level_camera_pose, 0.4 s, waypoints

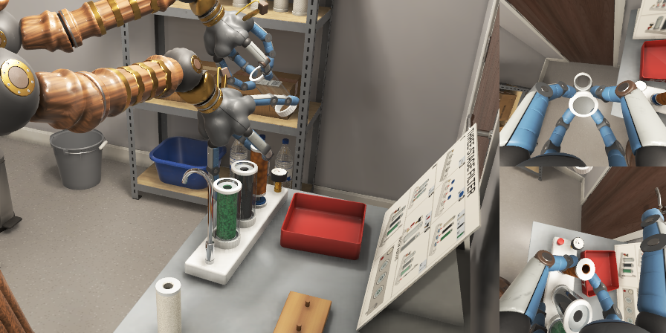R 39 541 1123, 55 74 39, 58 -1 -81, 33, tips 0 -26 178, 134 0 167, 0 27 178, -134 0 167. L 42 438 1346, 60 77 22, 52 -16 -84, 47, tips 0 34 178, 31 0 177, 0 -33 178, -36 0 178. Camera 1564, 2 46 89, 100 -4 0
R510635531555574539558499419033t500500500i500500500m500500500r500500500 L510610587560577522552484416047t500500500i500500500m500500500r500500500

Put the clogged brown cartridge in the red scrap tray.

R508617531555574538558499419018t500521488i488500507m500468480r514500508 L510609586559577522553483417033t499464478i456502470m497549465r552501462
